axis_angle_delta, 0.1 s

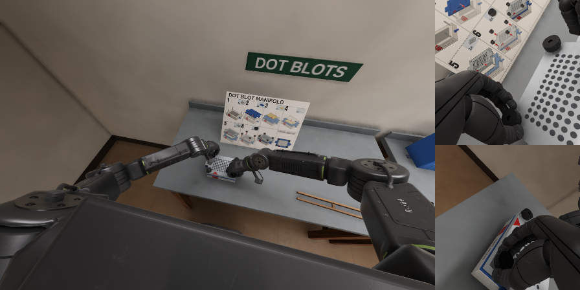R 403 -4 75, 0 -2 -100, -6 100 -2, 20, tips 13 24 105, 20 55 106, 6 57 106, -8 34 55, -18 33 50. L 489 121 78, -1 0 -100, -89 45 1, 21, tips 13 -22 104, 20 -55 105, 6 -56 105, -8 -34 56, -18 -33 50. Base. Camera 123 17 748, 54 12 -83, 22 -98 0

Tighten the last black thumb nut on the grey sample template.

right position: 0.1 0.2 0.2; rotation: 0.09 0.03 1.00 11.0; gripper: 0.4; thumb: 0.0 0.4 0.0; index: 0.0 -0.2 -0.1; middle: 0.0 -0.1 -0.1; ring: 0.0 0.0 0.0; little: 0.0 0.0 0.0
left position: 0.1 0.0 -0.1; rotation: 0.02 -0.08 1.00 11.0; gripper: 1.9; thumb: 0.0 0.1 0.0; index: 0.0 0.5 -0.1; middle: 0.0 0.3 0.0; ring: 0.0 0.0 0.0; little: 0.0 0.0 0.0
